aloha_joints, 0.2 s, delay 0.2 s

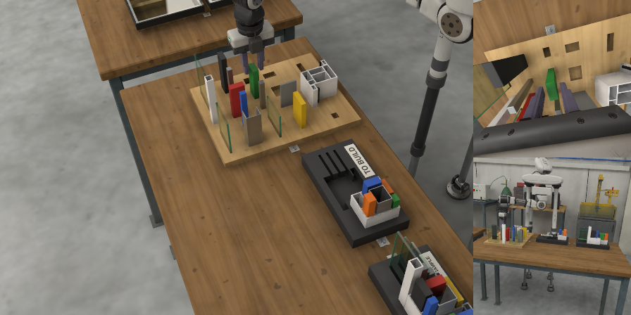R joints 81 95 -83 98 96 -96 -65, 683 -269 98, 0 0 -100, -99 12 0, 31. Torso joints 621. Base. Camera 1192 811 1071, -25 -62 -74, -89 45 -8
[1.410, 1.655, -1.443, 1.718, 1.673, -1.680, -1.128, 0.28, 0.621, 0.000, 0.000, 0.000]

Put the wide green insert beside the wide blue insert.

[1.406, 1.662, -1.455, 1.713, 1.678, -1.677, -1.128, 0.00, 0.623, 0.000, 0.000, 0.000]
